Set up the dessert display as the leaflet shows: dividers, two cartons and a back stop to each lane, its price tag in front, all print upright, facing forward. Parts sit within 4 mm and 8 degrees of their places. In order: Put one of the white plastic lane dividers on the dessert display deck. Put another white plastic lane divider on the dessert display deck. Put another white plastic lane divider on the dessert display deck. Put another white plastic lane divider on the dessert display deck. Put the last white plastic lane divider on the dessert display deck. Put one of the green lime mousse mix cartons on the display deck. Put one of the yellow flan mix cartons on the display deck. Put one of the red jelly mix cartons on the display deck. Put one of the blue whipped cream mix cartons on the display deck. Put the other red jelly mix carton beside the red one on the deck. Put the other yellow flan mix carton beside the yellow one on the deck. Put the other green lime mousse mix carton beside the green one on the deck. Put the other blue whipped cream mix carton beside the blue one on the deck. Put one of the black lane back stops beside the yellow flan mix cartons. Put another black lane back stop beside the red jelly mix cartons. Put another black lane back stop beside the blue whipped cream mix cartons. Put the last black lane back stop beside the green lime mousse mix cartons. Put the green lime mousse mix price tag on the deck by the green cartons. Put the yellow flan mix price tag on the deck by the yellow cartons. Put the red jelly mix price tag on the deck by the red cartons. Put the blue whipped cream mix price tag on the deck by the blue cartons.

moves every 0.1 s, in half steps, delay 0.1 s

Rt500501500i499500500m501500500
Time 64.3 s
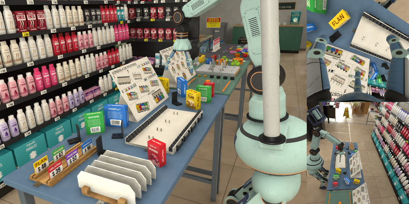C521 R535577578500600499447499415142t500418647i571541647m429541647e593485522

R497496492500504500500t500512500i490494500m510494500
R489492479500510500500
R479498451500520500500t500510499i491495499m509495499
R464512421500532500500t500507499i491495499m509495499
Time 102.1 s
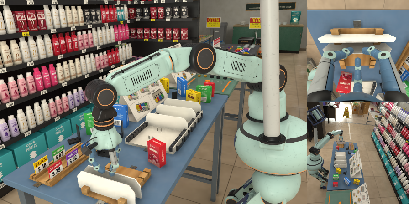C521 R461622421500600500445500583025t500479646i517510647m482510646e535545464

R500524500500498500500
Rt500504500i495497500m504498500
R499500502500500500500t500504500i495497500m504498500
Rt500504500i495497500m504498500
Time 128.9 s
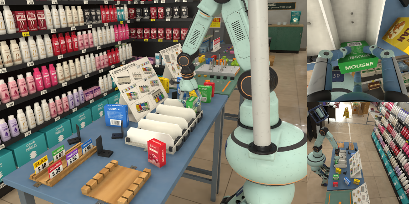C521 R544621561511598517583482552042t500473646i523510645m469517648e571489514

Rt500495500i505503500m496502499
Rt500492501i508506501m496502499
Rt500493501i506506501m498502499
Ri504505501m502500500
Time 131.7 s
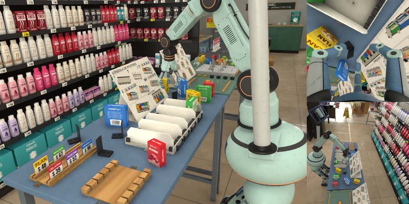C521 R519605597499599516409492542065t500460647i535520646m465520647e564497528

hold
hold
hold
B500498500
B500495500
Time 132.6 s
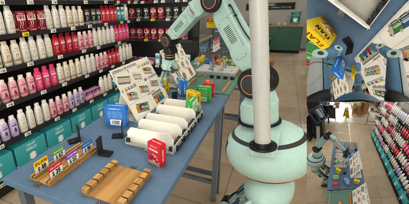C521 R521605603499599516408492539065t500460647i535520646m465520647e567497535

B503471500
B503468500
B504465500
B504464500
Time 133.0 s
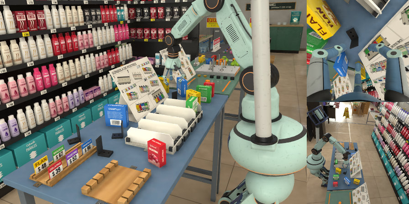C521 R526605613499599516408492539065t500460647i535520646m465520647e571497543

B504463500
B504464500
B504465500
B504467500
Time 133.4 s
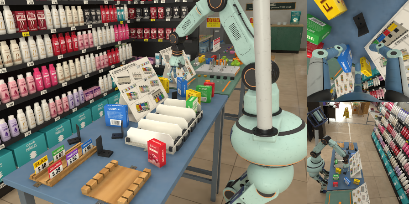C521 R534605630499599516408492539065t500460647i535520646m465520647e579497561

B504470500
B503473500
B502477500
B502481500
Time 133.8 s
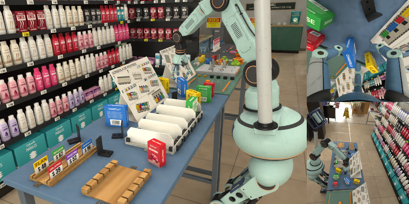C521 R539605641499599516408493539065t500460647i535520646m465520647e584497572

B502486500
B501491500
hold
hold
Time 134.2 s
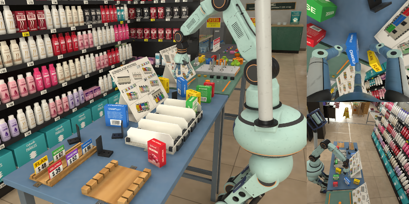C521 R541605645499599516408493539065t500460647i535520646m465520647e586497576

hold
hold
hold
hold
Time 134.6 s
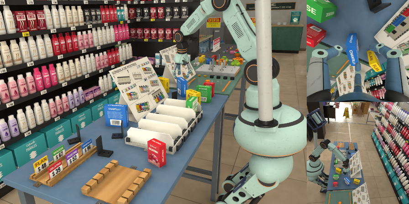C521 R541605644499599516408493539065t500460647i535520646m465520647e586497576

hold
R495492507501490498500
R490484513501476498500
R482488523500458496500
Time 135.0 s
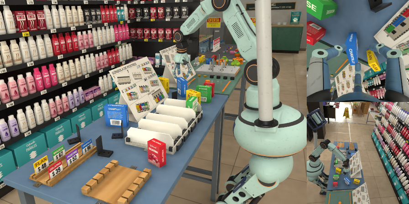C521 R540603646498599517405493531065t500460647i535520646m465520647e586497576

R477498532500444494500
R472504538503438493500
R472504538503434493500
R473504537503434493500
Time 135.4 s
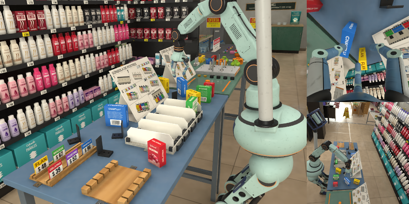C521 R534603654496599516401498486065t500460647i535520646m465520647e583502582

R473504537502434494500
R473506537504434495500
R472506538505434493500
R472506538505434493500
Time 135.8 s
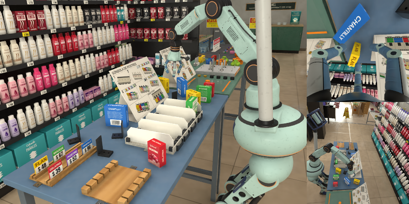C521 R528604662493599516420504440065t500460647i535520646m465520647e579508588

R472504538507436494500
R475504537507436494500
R475506537507434494500
R473508537507436494500
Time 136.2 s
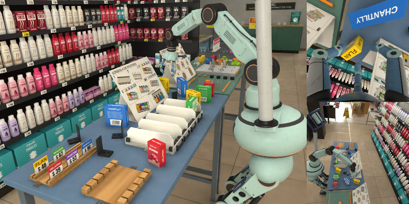C521 R523605670490598515458510410065t500460647i535520646m465520647e576515594

R472508538509436495500
R472508538509436495500
R475510535509438495500
R481516527506454496500
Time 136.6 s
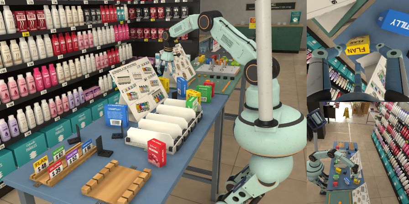C521 R517607678487598515505516401065t500460647i535520646m465520647e573525600

R487518516505470498500
R493512506
R499504502502496501500
hold
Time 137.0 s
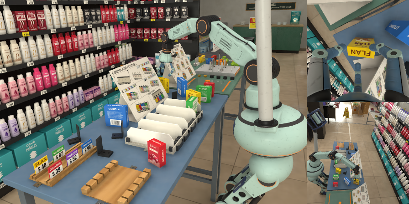C521 R515610680486598516518518403065t500460647i535520646m465520647e572528602

R500500500
R499502497
R498516493
R499532491
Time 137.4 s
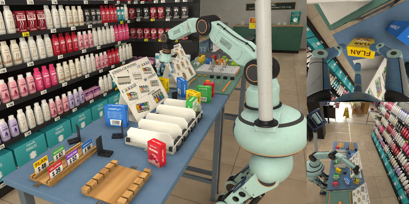C521 R515611680486598516518518403065t500460647i535520646m465520647e572528601

R498542493
R499548497
R500548500
R500542500t500506500i495497500m505497500
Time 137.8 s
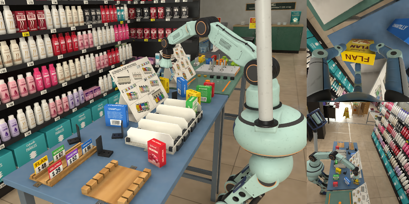C521 R515620679486598516518518403065t500460647i535520646m465520647e571530602

R500524500t500512500i490494500m511494500
Rt500512500i490494500m511494500
Rt500512500i490494500m511494500
Rt500501499i499500499m503498498
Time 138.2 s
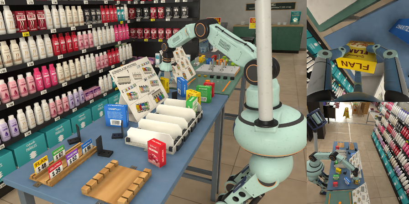C521 R515624679486598516518518403046t500470647i527515647m472517648e570532603

Rt500503498i496499498m509494496
R500496500t500505497i493498497m513492494
R500476500i493499498m512492496
R500448500i493500498m511492496
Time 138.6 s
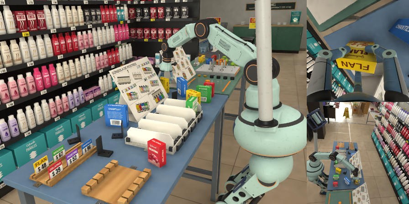C521 R515622679486598516518518403044t500471646i526513646m472517647e571531603

R501416496m510493496
R507394488498502499500i493501498
R522400459498508499500
R539420429498514499500
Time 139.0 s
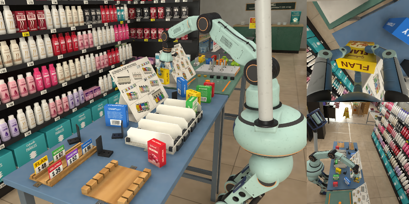C521 R517603675487598516516518403044t500471646i525514645m472517647e574520597

R541450400497518501500
R535474383497520501500
R521486375496522499500
R507488372496524499500i494502499m510492496
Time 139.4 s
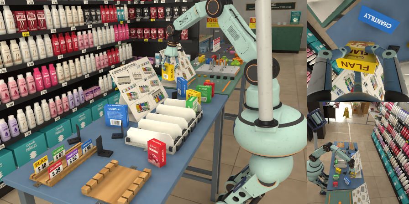C521 R524596655488598517503517402044t500471646i525514645m472517647e581505584

R495488369496524499500
R488488371496524499500i494497498m511494496
R482488370498524499500
R479488372498522499500
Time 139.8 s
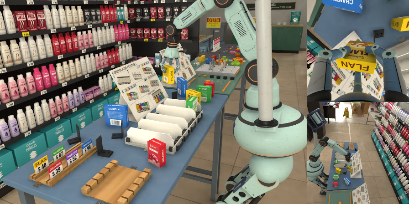C521 R522593624492598518483516403043t500471646i525513645m472517647e587492564

R479488373496522499500
R479490373496522500500
R478494380497522501500i494501499m510492497
R481500396498520499500
